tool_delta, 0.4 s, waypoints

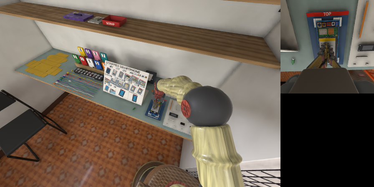R 135 776 457, 0 100 0, 92 1 -38, 0. Camera 1613, 0 79 61, 100 0 0

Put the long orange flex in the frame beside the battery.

R509516473500500500516
